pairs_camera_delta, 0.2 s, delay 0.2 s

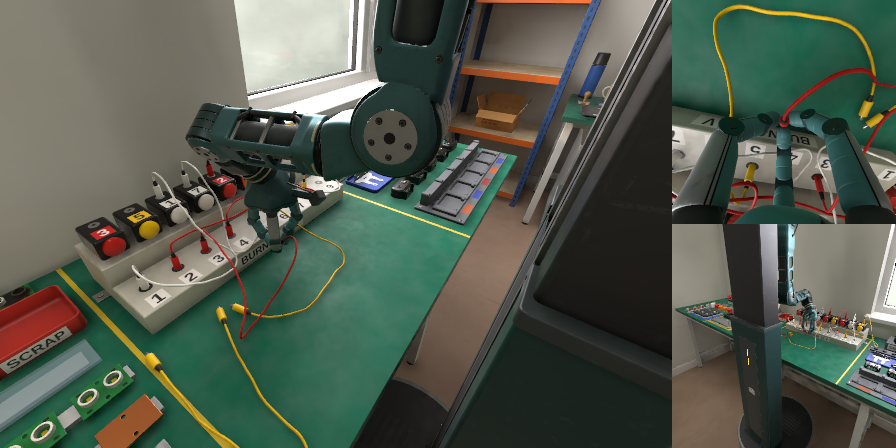R -116 34 606, -1 81 58, -78 36 -51, 11, tips 0 -14 152, 13 7 152, -11 7 151. Base. Camera 442, 2 -82 -58

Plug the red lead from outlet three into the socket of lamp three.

position x=-17 y=-41 z=-58 rotation rx=+0.9 ry=-11.3 rz=-8.7 grip=-11 thumb thumb_x=+0 thumb_y=+3 thumb_z=-2 index index_x=-5 index_y=-3 index_z=-2 middle middle_x=+0 middle_y=-1 middle_z=+0 | base forward=+0 left=+0 turn_left=+0.0
